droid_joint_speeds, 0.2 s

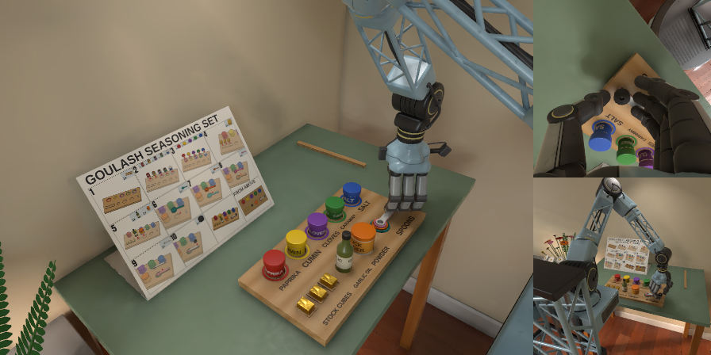R joints -13 53 -51 126 74 41 133, 503 -243 61, 0 0 -100, -70 71 0, 38, tips 0 -32 175, 30 28 177, 0 29 178, -30 28 178. Torso joints 646. Camera 166 518 686, 60 -55 -58, -70 -72 -5

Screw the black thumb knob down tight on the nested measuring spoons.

[0.16, -0.12, 0.17, -0.03, -0.22, -0.12, -1.32, 0.75, 0.000, 0.000, 0.000, 0.000, 0.000, 0.000, 0.000, 0.000, 0.000, 0.000, 0.000, 0.000, -0.001]
